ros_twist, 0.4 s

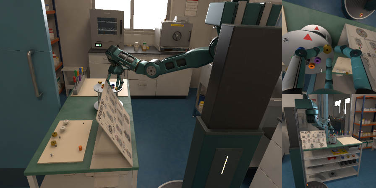R 387 496 189, -6 2 -100, -97 24 6, 37, tips 0 -27 153, 23 14 153, -23 13 152. Base. Camera -705 412 655, 90 -7 -43, -5 -100 5

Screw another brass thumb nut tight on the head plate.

twist: {linear: {x: -0.012, y: 0.014, z: 0.011}, angular: {x: 0.03, y: 0.13, z: 0.05}}
gripper: {position: 0.036}
thumb: {thumb_x: 0.000, thumb_y: 0.000, thumb_z: 0.000}
index: {index_x: -0.003, index_y: -0.001, index_z: -0.002}
middle: {middle_x: 0.000, middle_y: 0.000, middle_z: 0.000}
cmd_vel: {linear: {x: 0.000, y: 0.000}, angular: {z: 0.000}}
